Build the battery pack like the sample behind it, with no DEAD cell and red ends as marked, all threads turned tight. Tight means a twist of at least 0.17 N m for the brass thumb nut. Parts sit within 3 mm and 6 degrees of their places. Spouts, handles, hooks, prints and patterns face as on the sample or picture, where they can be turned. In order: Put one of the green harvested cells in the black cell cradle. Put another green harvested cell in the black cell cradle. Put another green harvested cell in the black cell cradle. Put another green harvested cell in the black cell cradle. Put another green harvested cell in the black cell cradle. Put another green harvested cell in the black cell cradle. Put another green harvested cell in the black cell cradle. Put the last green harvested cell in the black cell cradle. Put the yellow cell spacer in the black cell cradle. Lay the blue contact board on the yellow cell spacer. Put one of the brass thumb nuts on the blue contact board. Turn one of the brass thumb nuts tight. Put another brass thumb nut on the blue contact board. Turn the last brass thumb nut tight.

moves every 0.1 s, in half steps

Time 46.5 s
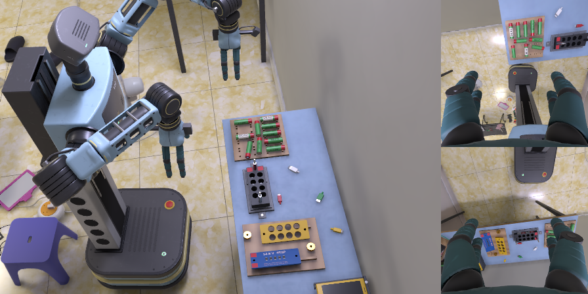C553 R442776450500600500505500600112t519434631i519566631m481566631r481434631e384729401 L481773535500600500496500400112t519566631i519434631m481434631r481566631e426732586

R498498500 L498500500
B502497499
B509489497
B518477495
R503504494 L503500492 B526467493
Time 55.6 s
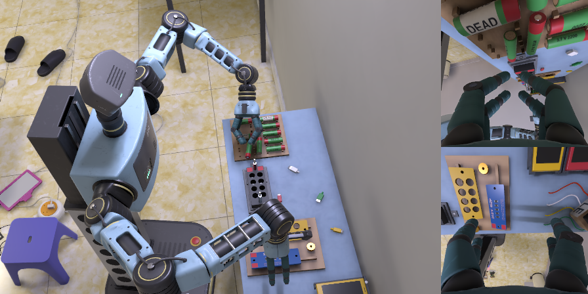C553 R505816388500600500507500400112t519434631i519566631m481566631r481434631e438758351 L489834502495564423598488483016t519516631i519485631m481485631r481516631e431778586

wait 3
L498498498
hold
hold
L498510498
L496522499
L496540499
L496550499
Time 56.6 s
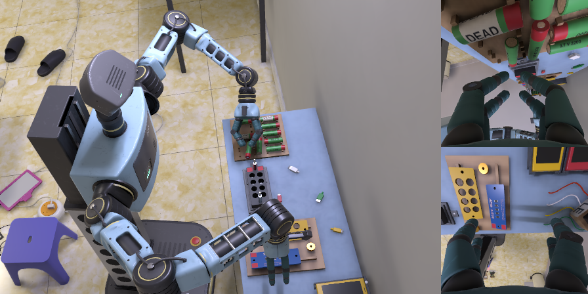C553 R505816388500600500507500400112t519434631i519566631m481566631r481434631e438758351 L489837502494564423598488483016t519516631i519484631m481484631r481516631e432778586

L496552499
L496546499
L498534498
L498522498
hold
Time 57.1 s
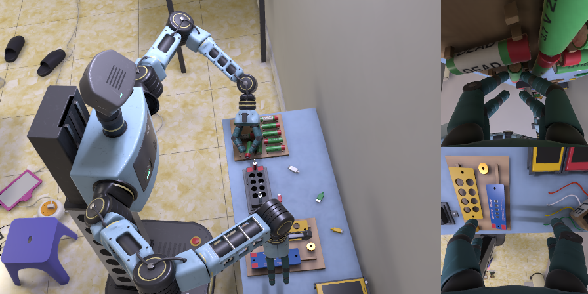C553 R505816388500600500507500400112t519434631i519566631m481566631r481434631e438758351 L489845502494564423598488483017t519517631i519484631m481484631r481516631e435778585

hold
hold
hold
Li500504501m500505500r500495500
hold
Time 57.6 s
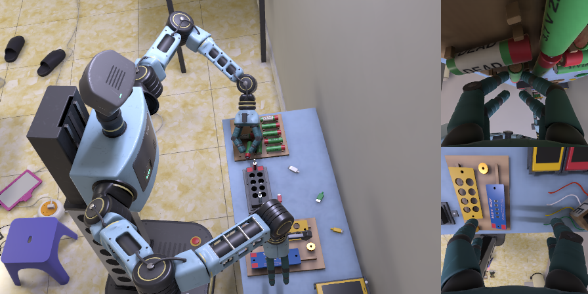C553 R505816388500600500507500400112t519434631i519566631m481566631r481434631e438758351 L489845502494564423598488483016t519517631i519485631m481485631r481515631e435778585

Li500499500
Lm500505500r500495500
Lm500505500r500495500
Lm500505500r500495500
Lm500505500r500495500
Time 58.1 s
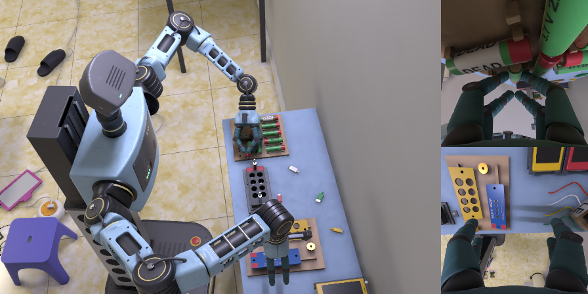C553 R505816388500600500507500400112t519434631i519566631m481566631r481434631e438758351 L489845502494564423598488483017t519517631i519484630m481492631r481508631e435778585

Lt500496498i500503499m500504498r500496498
Lt500489496i500514495m500514493r500486493
Lt500482493i500524489m500523486r500477486
Lt500482492i500527486m500525483r500475483
L500496500i500527486m500525484r500475484
L498488500
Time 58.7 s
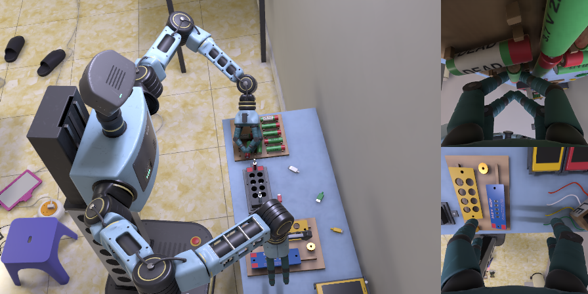C553 R505816388500600500507500400112t519434631i519566631m481566631r481434631e438758351 L489845502494564423598488483012t518513630i519486630m481495630r481505630e435778585

L498474498503502495500
L497458496508506490500t500489495i500519491m500517490r500483490
L494440489515514483500t500494498i500512496m500510495r500490495
L492430479524522473500
L492424465532530464500
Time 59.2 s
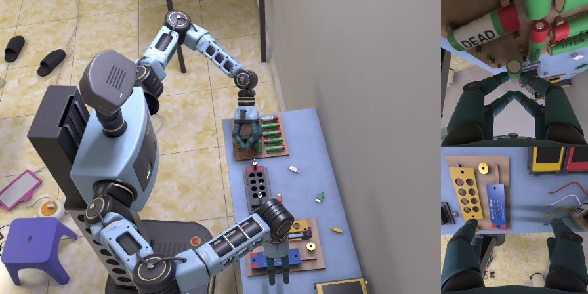C553 R505816388500600500507500400112t519434631i519566631m481566631r481434631e438758351 L489837501495569428596482476013t519514630i519485630m481494630r481506630e433777585

L491424451541536456500
L492430436546540451500t500491497i500515494m500514493r500486493
L493438426548544449500t500489496i500518492m500516491r500484491
L493450418547544447500t500487495i500521490m500519489r500481489
L492460412547544447500t500485494i500523489m500521488r500479488
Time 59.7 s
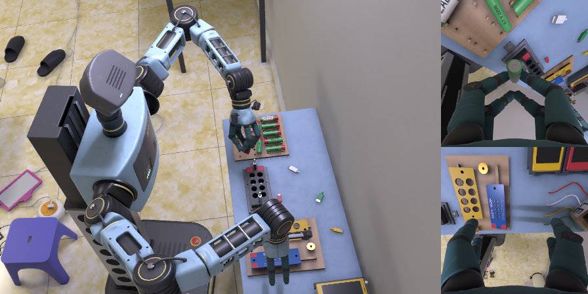C553 R505816388500600500507500400112t519434631i519566631m481566631r481434631e438758351 L488825489504587452577466445012t519514630i519486630m481495630r481505630e445769580

L491470408547544447500t500484493i500525487m500524486r500477486
L491480406547544447500t500483492i500527485m500525484r500476484
L493490406545544447500
L495502405545546445500
L495514407545546445500
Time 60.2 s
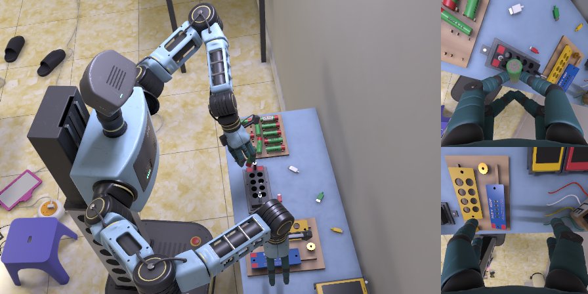C553 R505816388500600500507500400112t519434631i519566631m481566631r481434631e438758351 L487822472526594477543468416011t519514630i519486630m481495630r481505630e463753559

L496528411545546445500
L495544420545544447500e545462323
L498558431546542449500
L499564449540538454500
L498564466535534459500
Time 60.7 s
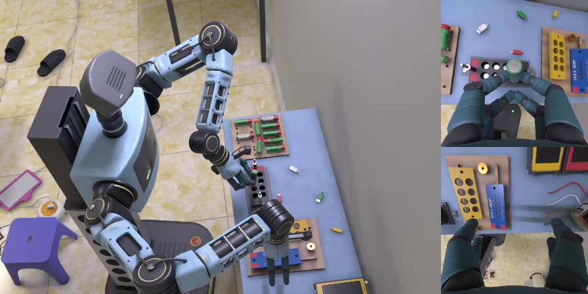C553 R505816388500600500507500400112t519434631i519566631m481566631r481434631e438758351 L488830457553585494508488401011t519514630i519486630m481495630r481505630e473746526

L499554482525526469500
L499542492516516479500
hold
L498512502505504495500t500489496i500520490m500517490r500483490
Lt500494498i500512495m500510495r500490495
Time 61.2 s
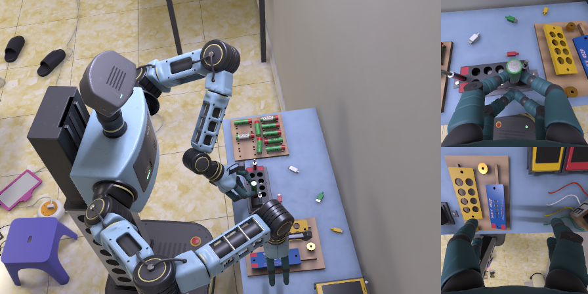C553 R505816388500600500507500400112t519434631i519566631m481566631r481434631e438758351 L488837455564577497496500400011t519514630i519486630m481495630r481505630e474749513

hold
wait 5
L499500504
hold
hold
hold
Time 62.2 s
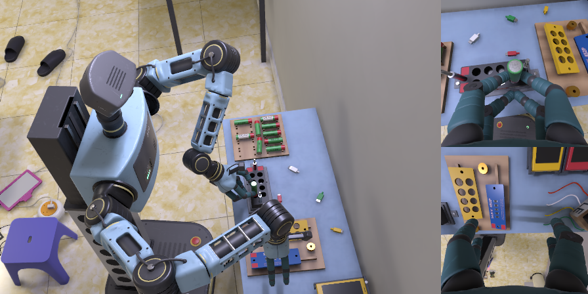C553 R505816388500600500507500400112t519434631i519566631m481566631r481434631e438758350 L488838455564577497495501400013t519515631i519486630m481495630r481506630e474749513

hold
L498500502t500495498i500510496m500508496r500492496
L499502504t500496499i500508497m500507497r500493497
L501506506i500507497m500505498r500494498
L501510508t500497499i500506498r500495498
L501512508i500505498m500504498r500496498
L501514506i500504498
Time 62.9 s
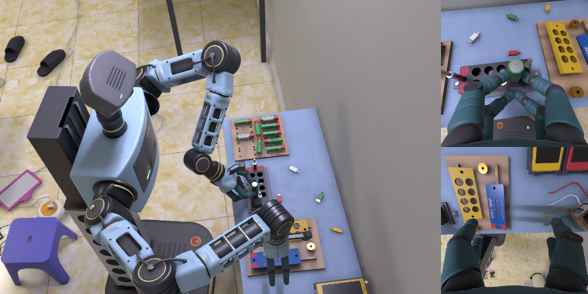C553 R505816388500600500507500400112t519434631i519566631m481566631r481434631e438758351 L489839456564577497495501400014t519516631i519486630m481494630r481506630e474749513

L499514504i500504499m500503499r500496499
L498514502
L498514502t500497500i500504499r500497499
L498514502
L498514502501500506500
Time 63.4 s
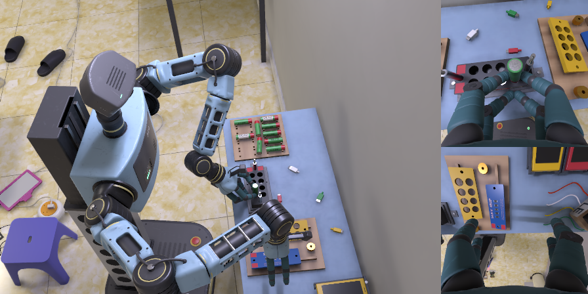C553 R505816388500600500507500400112t519434631i519566631m481566631r481434631e438758350 L489842456564577497495501400014t519516631i519485630m481493631r481507631e475751512

L498510502501500516500
L498508502500500524500
L498506502500500524500
L498504502500500520500
hold
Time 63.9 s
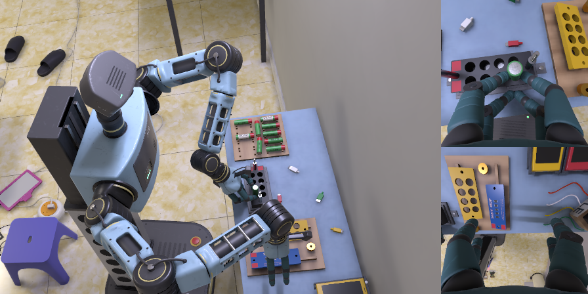C553 R505816388500600500507500400112t519434631i519566631m481566631r481434631e438758351 L489844456553585498495501400014t519516632i519485630m481493631r481507631e476752516

hold
hold
hold
hold
Lt500499499i500502499m500502499r500498499
Lt500499500i500499500m500499500r500499500
